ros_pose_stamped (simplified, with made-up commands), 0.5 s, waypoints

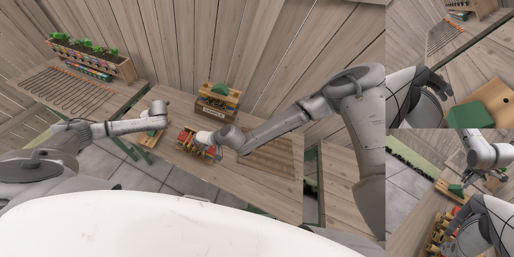R 419 34 146, 1 3 -100, 34 94 3, 3, tips 16 37 134, 19 64 136, 7 48 67, -11 47 60. L 558 373 93, 1 4 -100, -19 -98 -4, 63, tips 12 -11 134, 25 -91 135, 7 -90 136, -11 -43 71. Base. Camera 126 16 769, 54 10 -83, 19 -98 0
right_pose: {position: {x: 0.4188, y: 0.0339, z: 0.1464}, orientation: {x: 0.173, y: 0.985, z: 0.017, w: 0.001}}
right_gripper: {position: 0.0029}
right_thumb: {thumb_x: 0.0163, thumb_y: 0.0370, thumb_z: 0.1342}
right_index: {index_x: 0.0193, index_y: 0.0637, index_z: 0.1355}
right_middle: {middle_x: 0.0068, middle_y: 0.0485, middle_z: 0.0674}
right_ring: {ring_x: -0.0109, ring_y: 0.0471, ring_z: 0.0600}
left_pose: {position: {x: 0.5582, y: 0.3728, z: 0.0933}, orientation: {x: -0.995, y: 0.097, z: -0.001, w: 0.021}}
left_gripper: {position: 0.0631}
left_thumb: {thumb_x: 0.0121, thumb_y: -0.0111, thumb_z: 0.1339}
left_index: {index_x: 0.0254, index_y: -0.0906, index_z: 0.1352}
left_middle: {middle_x: 0.0069, middle_y: -0.0902, middle_z: 0.1355}
left_ring: {ring_x: -0.0106, ring_y: -0.0432, ring_z: 0.0713}
base: {forward: 0.0000, left: 0.0000, turn_left: 0.000}

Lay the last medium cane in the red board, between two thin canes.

right_pose: {position: {x: 0.4169, y: 0.0404, z: 0.1244}, orientation: {x: 0.163, y: 0.986, z: 0.020, w: -0.001}}
right_gripper: {position: 0.0000}
right_thumb: {thumb_x: 0.0218, thumb_y: 0.0589, thumb_z: 0.1262}
right_index: {index_x: 0.0205, index_y: 0.0433, index_z: 0.1272}
right_middle: {middle_x: 0.0068, middle_y: 0.0485, middle_z: 0.0673}
right_ring: {ring_x: -0.0108, ring_y: 0.0465, ring_z: 0.0604}
left_pose: {position: {x: 0.5581, y: 0.3720, z: 0.0937}, orientation: {x: -0.995, y: 0.097, z: -0.001, w: 0.021}}
left_gripper: {position: 0.0634}
left_thumb: {thumb_x: 0.0117, thumb_y: -0.0109, thumb_z: 0.1339}
left_middle: {middle_x: 0.0069, middle_y: -0.0909, middle_z: 0.1353}
left_ring: {ring_x: -0.0106, ring_y: -0.0432, ring_z: 0.0714}
base: {forward: 0.0001, left: 0.0000, turn_left: 0.000}
